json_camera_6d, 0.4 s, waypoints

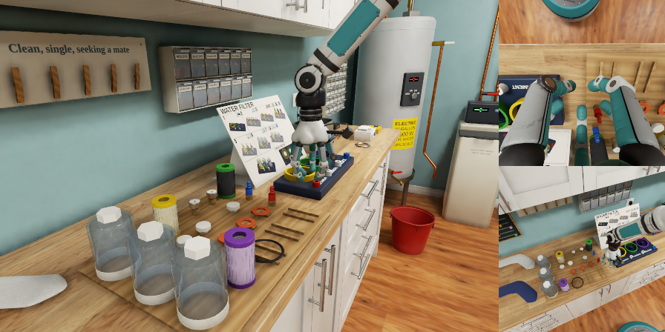R 173 18 848, 7 95 31, -100 8 -3, 46, tips 0 -29 147, 28 -9 147, 24 34 147, -13 18 147, -38 -13 146. Base. Camera 416, -3 -94 -33
{"arm": {"position": [0.173, 0.018, 0.848], "rotation": [0.057, 0.303, -0.951, -0.996, 0.084, -0.033], "gripper": 0.046, "thumb": [0.000, -0.029, 0.147], "index": [0.028, -0.009, 0.147], "middle": [0.024, 0.034, 0.147], "ring": [-0.013, 0.018, 0.147], "little": [-0.038, -0.013, 0.146]}, "base": [0.000, 0.000, 0.000]}

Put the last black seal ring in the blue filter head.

{"arm": {"position": [0.124, 0.086, 0.729], "rotation": [0.059, 0.326, -0.943, -0.998, 0.053, -0.044], "gripper": 0.046, "thumb": [0.000, -0.029, 0.147], "index": [0.029, -0.009, 0.147], "middle": [0.025, 0.033, 0.147], "ring": [-0.013, 0.018, 0.147], "little": [-0.039, -0.014, 0.146]}, "base": [0.000, 0.000, 0.000]}
